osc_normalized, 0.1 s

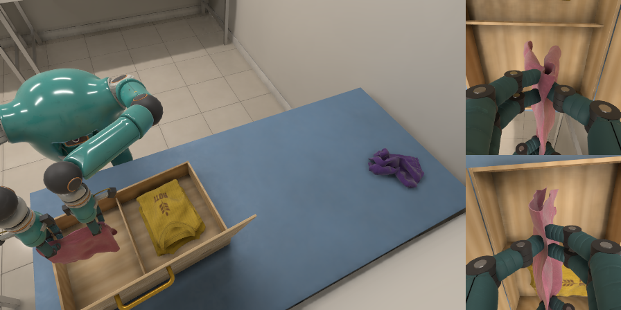R 573 -97 271, 6 3 -100, -100 -3 -6, 0, tips 0 -7 142, 12 9 145, -12 10 145. L 568 13 273, 6 -5 -100, 100 2 6, 0, tips 0 6 142, 12 -10 145, -12 -8 144. Base. Camera 971 190 1030, -49 31 -82, 47 88 5

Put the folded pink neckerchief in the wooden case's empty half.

[0.064, -0.019, -0.013, 0.003, -0.009, 0.006, 1.00, 0.000, 0.000, 0.000, 0.000, 0.000, 0.000, 0.000, 0.000, 0.000, 0.059, -0.022, -0.015, -0.006, -0.009, 0.005, 1.00, 0.000, 0.000, 0.000, 0.000, 0.000, 0.000, 0.000, 0.000, 0.000, 0.000, 0.000, 0.000]
